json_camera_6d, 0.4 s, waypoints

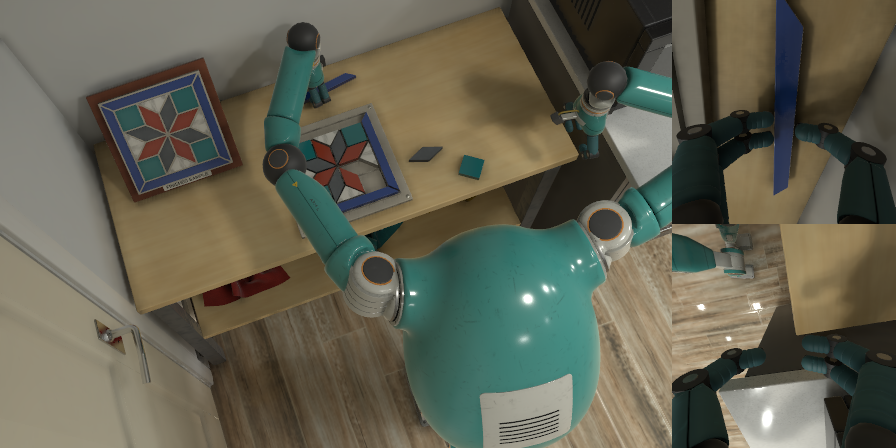R 527 -184 1648, 6 37 93, -21 -90 38, 35, tips 0 -27 129, 12 25 131, -12 25 131. L -57 -327 1892, 7 36 93, -47 -81 34, 20, tips 0 20 130, 12 -18 131, -12 -18 131. Base. Camera 1649, -6 -36 -93
{"right": {"position": [0.527, -0.184, 1.648], "rotation": [-0.975, 0.220, -0.024, -0.213, -0.902, 0.376], "gripper": 0.035, "thumb": [0.000, -0.027, 0.129], "index": [0.012, 0.025, 0.131], "middle": [-0.012, 0.025, 0.131]}, "left": {"position": [-0.057, -0.327, 1.892], "rotation": [-0.880, 0.461, -0.114, -0.470, -0.813, 0.344], "gripper": 0.020, "thumb": [0.000, 0.020, 0.130], "index": [0.012, -0.018, 0.131], "middle": [-0.012, -0.018, 0.131]}, "base": [0.000, 0.000, 0.000]}

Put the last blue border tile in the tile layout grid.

{"right": {"position": [0.527, -0.184, 1.647], "rotation": [-0.975, 0.220, -0.024, -0.213, -0.902, 0.376], "gripper": 0.035, "thumb": [0.000, -0.027, 0.130], "index": [0.012, 0.025, 0.131], "middle": [-0.012, 0.025, 0.131]}, "left": {"position": [-0.051, -0.328, 1.893], "rotation": [-0.880, 0.461, -0.113, -0.470, -0.813, 0.343], "gripper": 0.011, "thumb": [0.000, 0.017, 0.129], "index": [0.012, -0.011, 0.131], "middle": [-0.012, -0.013, 0.131]}, "base": [0.000, 0.000, 0.000]}
